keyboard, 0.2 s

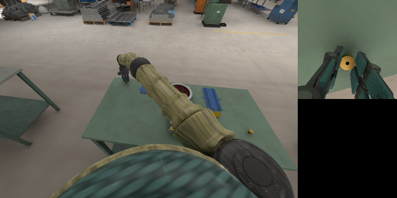R -238 736 899, 0 100 0, -71 0 70, 24. Base. Camera 777, 0 76 65, 100 0 0

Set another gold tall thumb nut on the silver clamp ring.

> d2 r17 s7 x24
